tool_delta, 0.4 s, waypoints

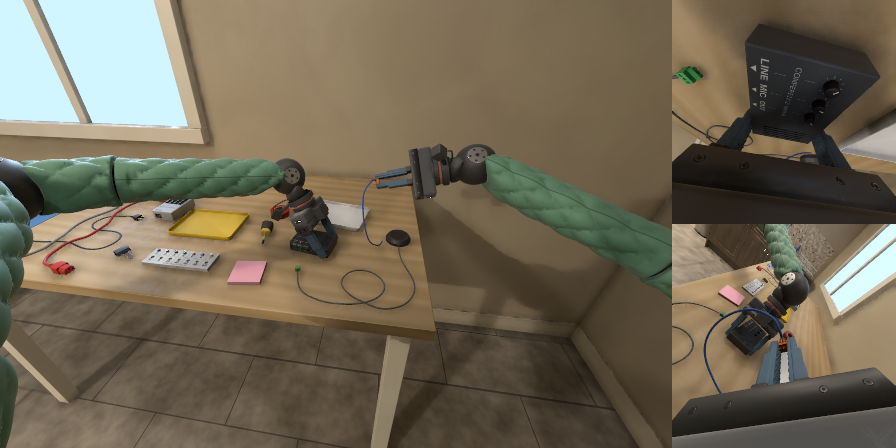R 108 271 629, -95 26 18, -11 -79 60, 11. L -23 448 611, 47 87 -18, 35 0 94, 75. Camera 466, 0 53 85, 100 0 0

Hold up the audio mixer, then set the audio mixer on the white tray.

R500500500498500504489 L491502488500499500490
